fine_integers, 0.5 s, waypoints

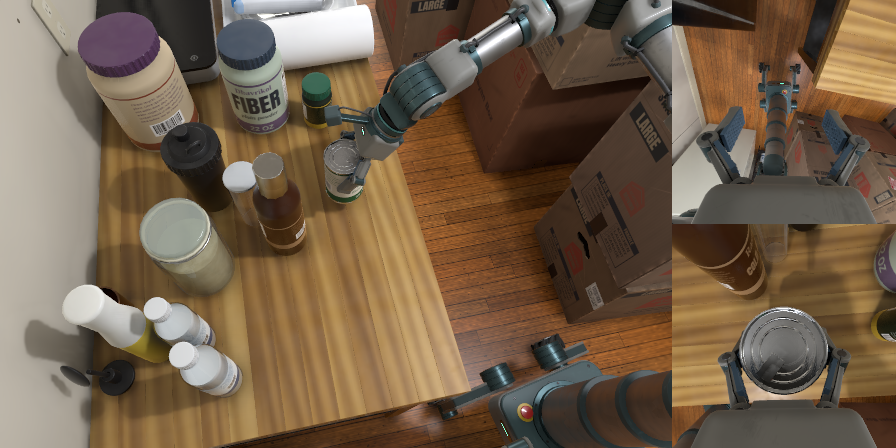R 439 -593 1039, 53 -11 -84, -20 -98 0, 73. L 451 -39 1223, 0 0 -100, 0 -100 0, 96. Base. Camera 604 -164 1750, -15 -41 -90, -93 36 -1
43894,-59333,103893,29453,-3061,8744,7311,45065,-3941,122273,-31387,2,25,9600,0,0,0

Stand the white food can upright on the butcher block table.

52518,-41073,103932,29612,-2320,8876,6328,45087,-3856,122268,-31395,0,27,9600,1,1,1
